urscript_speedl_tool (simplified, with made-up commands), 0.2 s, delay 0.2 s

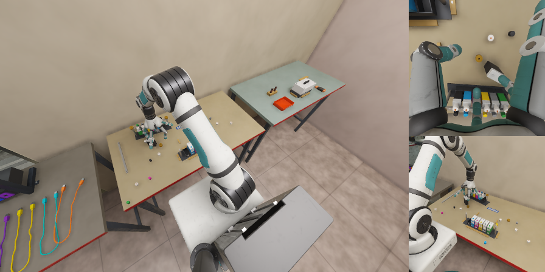R -301 725 520, 4 99 -16, -92 10 39, 94, tips 0 -55 146, 112 -36 130, 32 44 146, -32 44 146, -111 -36 131. Base. Camera 861, 0 82 58, 100 0 0

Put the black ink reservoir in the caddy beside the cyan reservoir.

speedl(in_tool([0.004, 0.110, 0.023, 0.01, 0.07, -0.08]), a=5)
rq_move(104)
set_thumb([0.000, 0.000, 0.000])
set_index([0.000, 0.000, 0.000])
set_middle([0.000, 0.000, 0.000])
set_ring([0.000, 0.000, 0.000])
set_little([0.000, 0.000, 0.000])
set_base([0.000, 0.000, 0.00])
